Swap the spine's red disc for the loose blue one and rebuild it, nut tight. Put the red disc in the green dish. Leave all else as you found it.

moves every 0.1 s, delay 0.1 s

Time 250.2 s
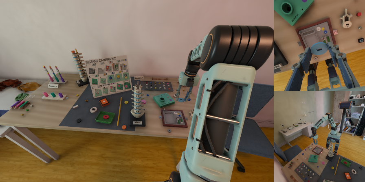C540 R573618378500600500599500486047e546516301

R459468507499497500500
R458468505
R458468502500498501500
R458468500500498501500
R458468498500498500500
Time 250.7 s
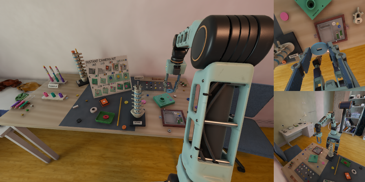C540 R550600381500600500599500490047e537512296

R458467497500498500500
R458466496500498500500
R459467495500498501500
R459467495499498501500
R459467495
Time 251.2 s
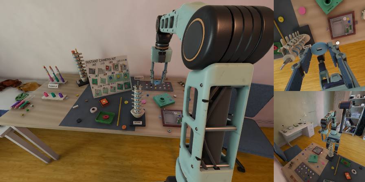C540 R527582379500600500600500493047e530509291

R459467495500499500500
R462470495500499500500
R465473495
R471479497500499501500
R479486497
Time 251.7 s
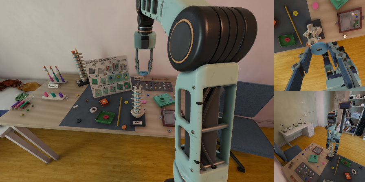C540 R506565376500600500600500495047e524510292

R489496498
R496504500
R500505501
hold
hold
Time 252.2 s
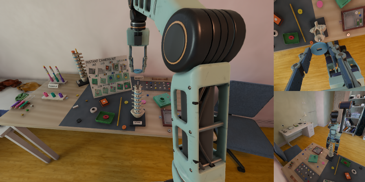C540 R500563376500600500600500496047e523510293

hold
R500508499
R500516499500499499500
R500523499
R499526500500499500500
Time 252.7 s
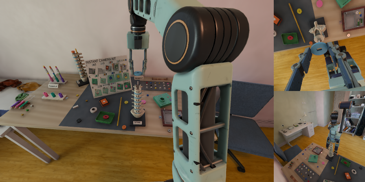C540 R500568375500600500600500497047e523510292

R500524500
R500519500
R500513499
R500508500
hold
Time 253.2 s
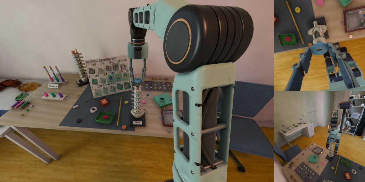C540 R500578375500600500600500497047e523510291

hold
hold
R500503500497500500500
R500508501495500500500
R500512502495500500500
R500512502496500500500
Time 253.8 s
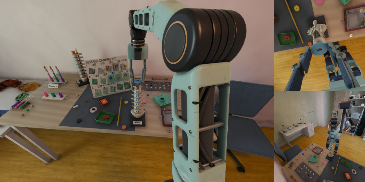C540 R500580376500600496600500497047e523511294

R500509501
R500507501
R500504500
hold
hold
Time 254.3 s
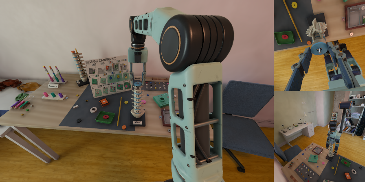C540 R500585376500600493600500497047e523512296

R500506500503500500500
R500511499505500500500
R500514498505500500500
R500515499503499500500
R500511499
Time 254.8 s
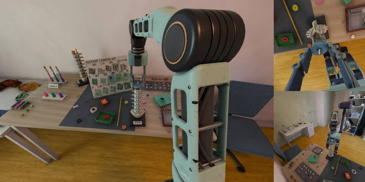C540 R500588376500600498600500497047e523510293

R500506500
R500503500
hold
hold
R500500500500500500514
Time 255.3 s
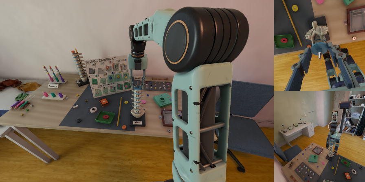C540 R500592375500600500600500498047e523510292

hold
hold
hold
R500499500
R500492500
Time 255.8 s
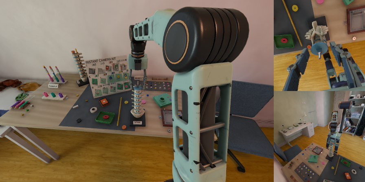C540 R500592375500600500600500498061e523510292

R501484500500501500500
R502472501500502500500
R504464502500503500494
R509466505500503500500
R516475509500503500500
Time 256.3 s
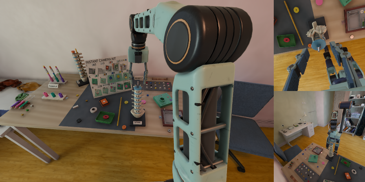C540 R501581376500600500600500496061e523510291

R527489513
R535503515500502500500
R541517515500503500500
R543528514500503500500
R543534511500503500500
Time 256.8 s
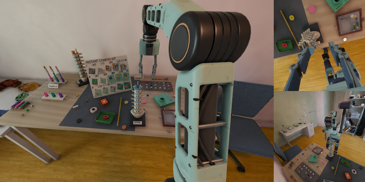C540 R516577382500600500600500491055e527512295

R541536508500503500500
R541537505500503500500
R542537503501503499500
R541536500501502499500
R541535498500502500500
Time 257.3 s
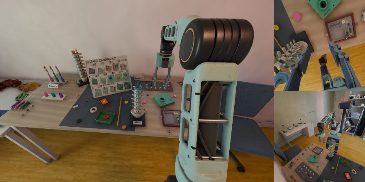C540 R537595386499600499599500486055e534514300

R542535497500503500500
R543535495
R543534493501502500500
R544533492500502500500
R545532492500502499500
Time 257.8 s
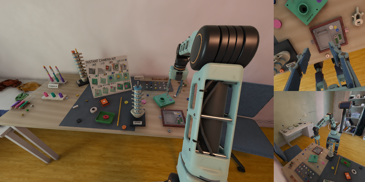C540 R562616384499600500598501481055e542517303

R544531492500502499500
R544531491501502500500
R545532492501502500500
R545531494500502500500
R544531495
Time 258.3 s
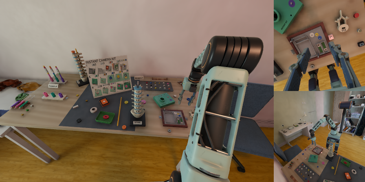C540 R586633379499600500597501478055e553524308

R542531496500501499500
R540530497
R532525499501501499500
R523520500
R511515501
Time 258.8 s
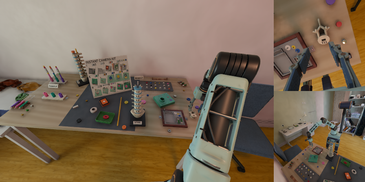C540 R608649376500600500597500476055e566535314

R503511500
R500506500
hold
hold
hold
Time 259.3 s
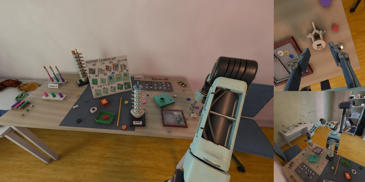C540 R611654377500600500597500475055e569539315

R499504501
R500510501
R500517501
R500520500
R500519500
R500516500
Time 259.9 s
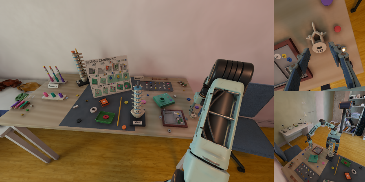C540 R611661377500600500597500475055e570542317

R500511500
R500506500
R500502500
R500501500
R500500500500500500480
